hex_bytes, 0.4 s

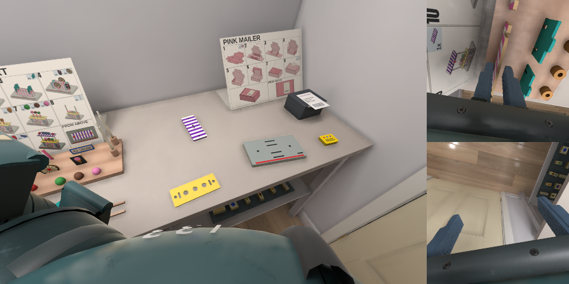R 433 143 47, 0 100 0, -73 0 68, 110. L -736 410 292, -1 100 0, 36 0 -93, 15. Base. Head 26 47. Camera 1285, 0 73 69, 100 0 0

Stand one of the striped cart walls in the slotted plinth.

8008008008008008000007FB8028A3800800800DCE800800800800800
